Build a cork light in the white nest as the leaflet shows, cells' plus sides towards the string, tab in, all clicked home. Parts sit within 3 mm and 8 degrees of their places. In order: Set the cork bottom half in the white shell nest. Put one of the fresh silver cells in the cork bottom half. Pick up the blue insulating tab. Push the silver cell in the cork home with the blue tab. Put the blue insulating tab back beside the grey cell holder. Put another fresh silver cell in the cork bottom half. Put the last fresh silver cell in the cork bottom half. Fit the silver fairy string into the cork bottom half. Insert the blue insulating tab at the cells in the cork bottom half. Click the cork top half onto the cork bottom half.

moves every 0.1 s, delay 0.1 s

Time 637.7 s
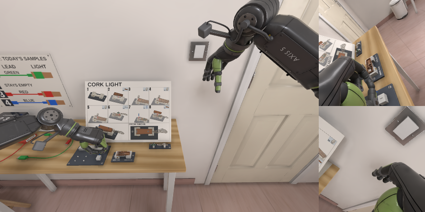C531 R547540359500600501499499600096t515488623i521606624m504606625r487607622l472604602e597533292 L436610335513599502401513491000t518461606i520450607m506455564r490458558l478458552e373557268

L499502499
hold
hold
hold
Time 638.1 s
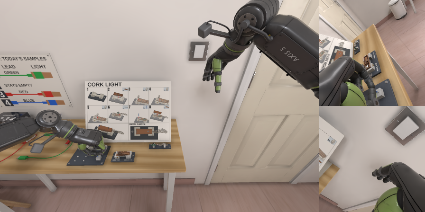C531 R547540359500600501499499600096t515488623i521606624m504606625r487607622l472604602e597533292 L435611335513599501401513491000t518461606i520450607m506455564r490458558l478458552e373557268

L501499499
L501500499t501496498i500503499
L501501499
hold
hold
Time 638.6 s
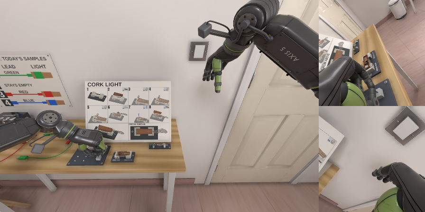C531 R547540359500600501499499600096t515488623i521606624m504606625r487607622l472604602e597533292 L435612335513599501401513492000t518461606i519449608m506455564r490458558l478458552e373557268

hold
L500499499
hold
hold
L500500499
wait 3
